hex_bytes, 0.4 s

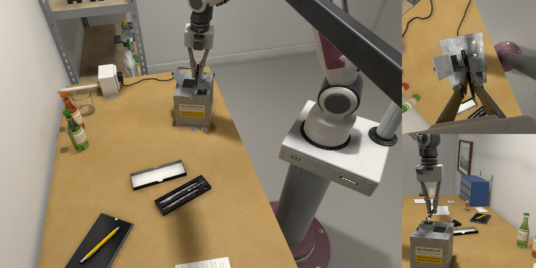R -27 637 960, -8 100 3, 100 8 -6, 11. Camera 1629, -1 71 71, 100 2 0

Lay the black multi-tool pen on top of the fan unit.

8857E08827E67F3855F50
